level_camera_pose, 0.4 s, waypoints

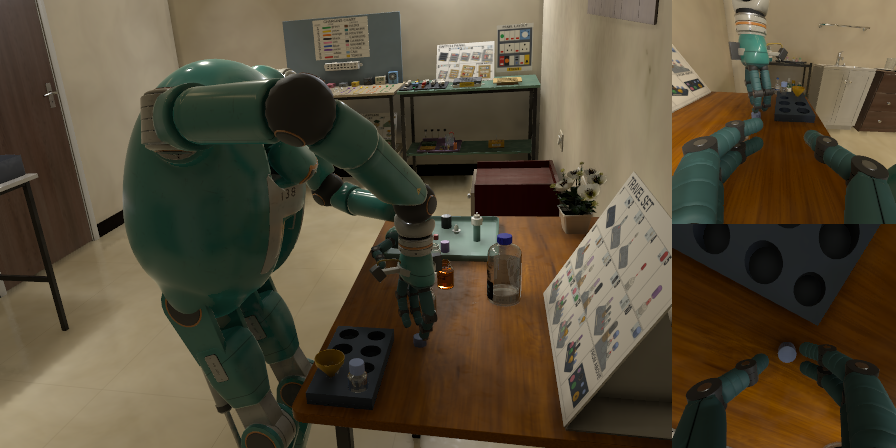R 104 543 937, -1 100 0, -28 0 96, 33, tips 0 -25 145, 12 25 146, -12 25 146. L 86 507 1132, -28 16 -95, -96 -1 28, 44, tips 0 31 145, 12 -31 147, -12 -30 146. Base. Camera 587, -3 34 94, 100 8 0
R526636484499600500472500596033t500500500i500500500m500500500 L522627533472516405404499528044t500500500i500500500m500500500 B500500500

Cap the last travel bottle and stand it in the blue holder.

R527636485500600500466500594033t500499500i500501500 L522627533472516405404500528045t500501500i500499500
